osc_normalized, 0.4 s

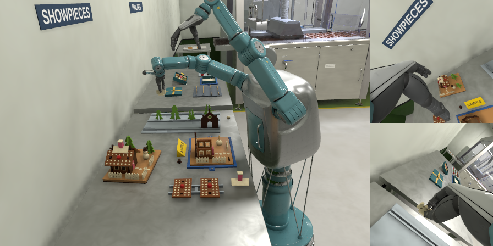R 576 -533 181, 0 0 -100, -31 -95 0, 2, tips 15 39 124, 21 55 125, 4 56 125. L 496 9 525, 6 0 -100, -100 0 -6, 96, tips 15 12 123, 21 -106 124, 4 -106 125. Base. Camera 747 1290 711, -16 -91 -39, -98 20 -6

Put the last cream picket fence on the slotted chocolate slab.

[0.001, 0.000, 0.182, 0.000, 0.000, 0.000, 1.00, 0.000, 0.000, 0.000, 0.000, 0.000, 0.000, 0.000, 0.000, 0.000, 0.000, 0.000, 0.000, 0.000, 0.000, 0.000, -1.00, 0.000, 0.000, 0.000, 0.000, 0.000, 0.000, 0.000, 0.000, 0.000, 0.000, 0.000, 0.000]
